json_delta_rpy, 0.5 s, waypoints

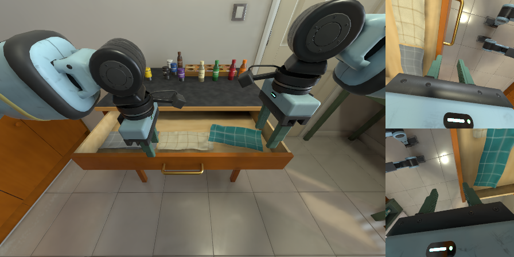R 472 -187 962, -1 0 -100, 100 1 -1, 60. L 465 111 918, 6 -1 -100, -100 0 -6, 38. Base. Head 0 42. Camera 234 0 1191, 74 0 -67, 0 -100 0

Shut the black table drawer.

{"right": {"position": {"x": 0.1, "y": -0.1, "z": -0.1}}, "left": {"position": {"x": -31.5, "y": -65.8, "z": -96.6}, "rotation": {"roll": -10.1, "pitch": -32.4, "yaw": -0.9}}, "base": {"forward": 0.2, "left": -0.1, "turn_left": 0.0}}
